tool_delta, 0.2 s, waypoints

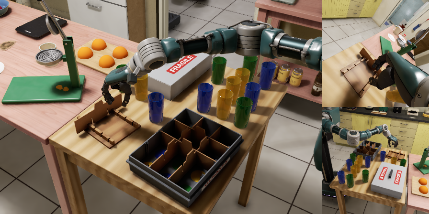R -141 707 895, -6 100 1, -94 -6 33, 30, tips 14 24 124, 23 69 126, 6 69 125, -10 40 66, -22 39 59. Camera 832, 0 63 77, 100 0 0

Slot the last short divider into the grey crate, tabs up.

R491535507498498520500t500500500i500500500m500500500r500500500l500500499
